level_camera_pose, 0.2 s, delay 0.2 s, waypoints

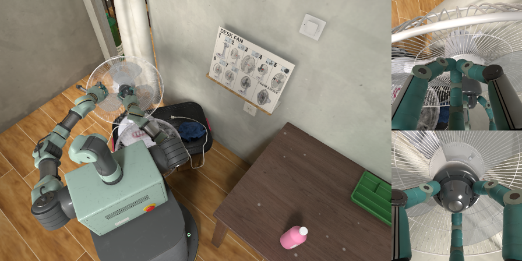R -390 1169 1002, -38 31 87, -28 -94 21, 52, tips 0 -35 146, 29 17 146, -29 17 146. L -516 1120 1002, 6 48 87, 3 -88 48, 0, tips 0 7 146, 7 -4 146, -6 -4 147. Base. Camera 1949, 0 84 54, 100 0 0
R402792500462531587472406521052t500500500i500500500m500500500 L371780500506548587503412548000t500500500i500500500m500500500 B500500500

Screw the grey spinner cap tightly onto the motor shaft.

R403792500464531588424436491053t500499501i501500500m500501500 L371780501t500496499i496502498m506503498
